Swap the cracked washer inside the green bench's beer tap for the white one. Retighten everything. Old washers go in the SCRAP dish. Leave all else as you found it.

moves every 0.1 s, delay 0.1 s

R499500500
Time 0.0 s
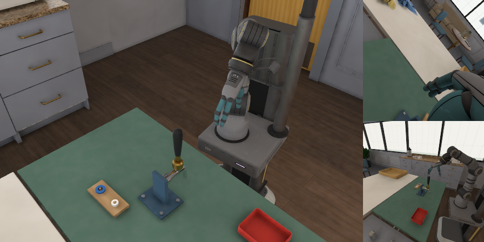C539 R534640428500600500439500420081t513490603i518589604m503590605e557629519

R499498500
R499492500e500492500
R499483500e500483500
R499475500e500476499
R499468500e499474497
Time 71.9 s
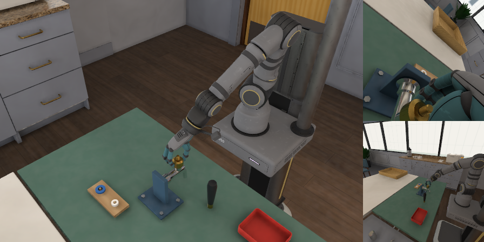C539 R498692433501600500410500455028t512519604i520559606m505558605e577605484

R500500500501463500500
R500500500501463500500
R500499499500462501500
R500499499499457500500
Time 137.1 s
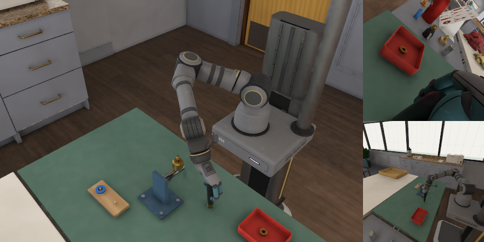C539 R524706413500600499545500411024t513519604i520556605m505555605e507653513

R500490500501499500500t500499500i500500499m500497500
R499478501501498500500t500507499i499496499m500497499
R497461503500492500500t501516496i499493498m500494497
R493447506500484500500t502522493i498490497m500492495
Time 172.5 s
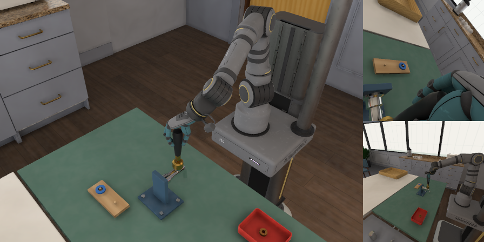C539 R498672433500600500403500523019t511523605i521554605m506556605e563604494

R499498503500523500500
R500498503501523500500t507533485
R500498503501523500500
R500498503501523500500
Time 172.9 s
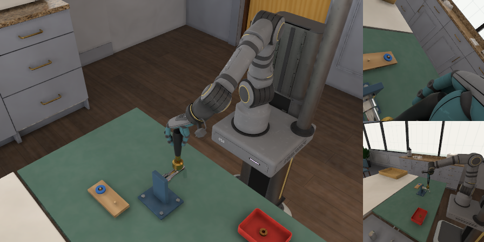C539 R498672433500600499411500545018t509523604i521553605m507556606e566604486

R500498503500523500500t510533485
R500498503500522500500
R501498503500518500500
R501498503501513499500t512533484e499505486
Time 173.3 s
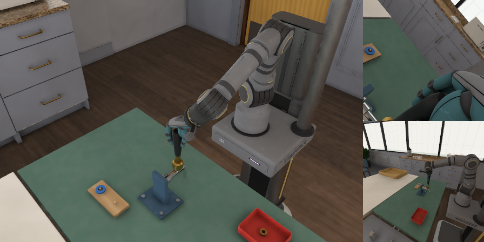C539 R498672433500600499426500567018t508523604i521552605m507556606e569607476

R501498503501510499500
R500499502500500500500
Rt515534485m497482492
Rt516534484i496485494
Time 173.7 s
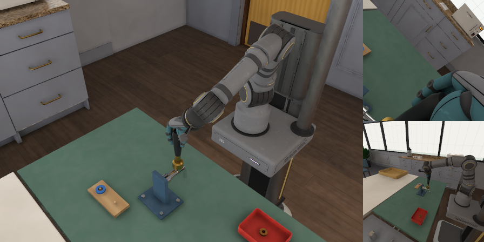C539 R498672433499600500433500574018t506524604i522551605m507556606e569608473

hold
Rt517534484
R499500501500500500500
Rt517534483i495484493
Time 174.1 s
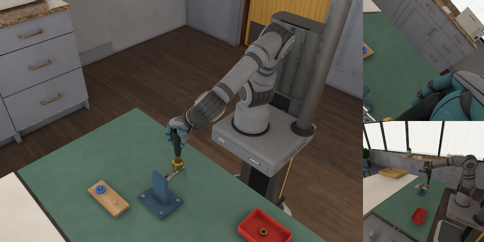C539 R498672433499600499431500573018t508523604i522552605m505556606e569608473

hold
hold
Rt514534483i498485494
hold
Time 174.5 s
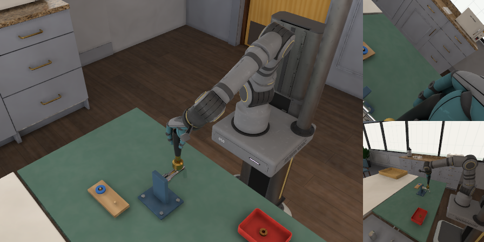C539 R497672433499600499431500572018t512523604i519552605m505556605e569608473

R501499502t509522493i499491497m500489496
R500498501501501499500t500504499i499499499m500498499
R500498501t498499500i498501500m500501500
Rt499499500i498502500m500501500
